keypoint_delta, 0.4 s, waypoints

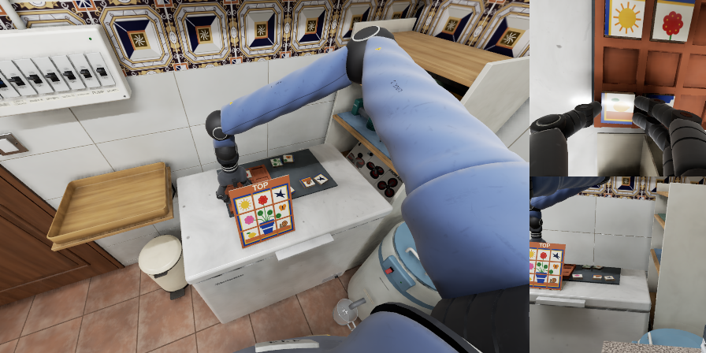R -119 704 562, 4 100 2, 94 -5 34, 51, tips 0 -38 177, 15 36 178, -15 36 178. Base. Camera 755, 0 72 70, 100 0 0

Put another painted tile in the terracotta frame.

R500500500493501498508500503t500497500i500505500m500505500 B500500500
